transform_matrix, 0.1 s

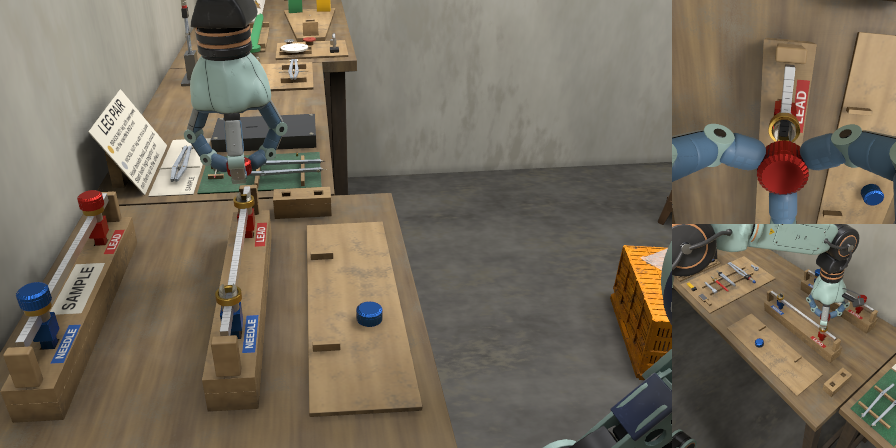R 555 -241 132, 0 -1 -100, -80 60 0, 25, tips 0 -21 132, 18 10 132, -17 9 132. Camera 617 491 477, -21 -84 -50, -97 26 -3
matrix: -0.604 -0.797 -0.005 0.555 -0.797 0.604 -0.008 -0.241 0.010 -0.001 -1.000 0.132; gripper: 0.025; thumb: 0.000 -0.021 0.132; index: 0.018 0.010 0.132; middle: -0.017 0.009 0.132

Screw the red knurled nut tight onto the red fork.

matrix: -0.605 -0.797 0.000 0.554 -0.796 0.604 -0.020 -0.242 0.016 -0.012 -1.000 0.124; gripper: 0.010; thumb: 0.000 -0.016 0.130; index: 0.011 0.006 0.128; middle: -0.010 0.005 0.128
